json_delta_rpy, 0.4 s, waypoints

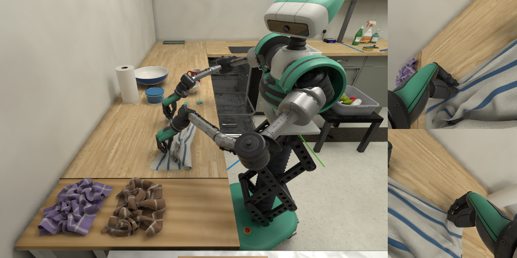R 548 -114 968, -1 0 -100, 100 4 -1, 0, tips 17 44 124, 21 56 125, 4 50 126, -12 48 122, -28 50 109. L 548 104 926, 1 0 -100, -100 -1 -1, 0, tips 15 -37 126, 24 -48 125, 4 -48 126, -13 -47 122, -27 -49 109. Base. Camera 397 856 1557, 2 -82 -57, -100 -2 -1

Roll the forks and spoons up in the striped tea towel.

{"right": {"position": {"x": -0.5, "y": 0.7, "z": 1.6}, "thumb": {"thumb_x": 0.5, "thumb_y": 18.7, "thumb_z": -8.6}, "index": {"index_x": -0.7, "index_y": -9.1, "index_z": -3.4}, "middle": {"middle_x": 0.8, "middle_y": -6.7, "middle_z": -3.4}, "ring": {"ring_x": 0.1, "ring_y": -0.5, "ring_z": -0.1}, "little": {"little_x": 0.1, "little_y": -0.4, "little_z": -0.8}}, "left": {"position": {"x": -3.3, "y": 0.5, "z": 0.6}, "rotation": {"roll": 0.1, "pitch": 0.3, "yaw": 0.1}, "thumb": {"thumb_x": 2.8, "thumb_y": -27.2, "thumb_z": -10.5}, "index": {"index_x": -4.3, "index_y": 10.6, "index_z": -4.7}, "middle": {"middle_x": 0.6, "middle_y": 7.1, "middle_z": -3.3}, "ring": {"ring_x": 0.0, "ring_y": 0.1, "ring_z": 0.0}, "little": {"little_x": -0.6, "little_y": -0.2, "little_z": -0.1}}, "base": {"forward": -0.1, "left": 0.0, "turn_left": 0.0}}
